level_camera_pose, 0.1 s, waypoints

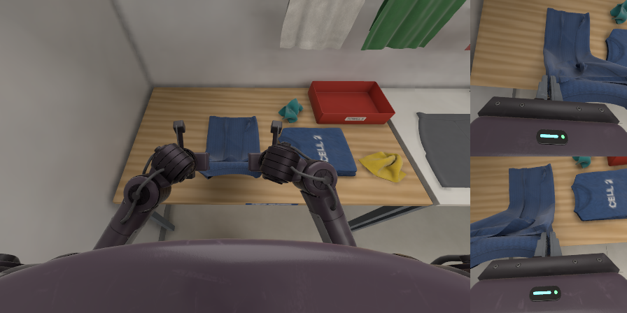R 90 507 299, -1 84 54, 100 1 0, 6. L -125 507 301, 1 84 54, 100 -1 0, 5. Base. Head 0 58. Camera 821, 0 85 53, 100 0 0
R523627325499584554600501500006 L469627325501584554600499500005 B500500500 E500500

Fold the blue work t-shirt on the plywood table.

R522615322501585552600500499007 L469615323500586550600500500000 E502499
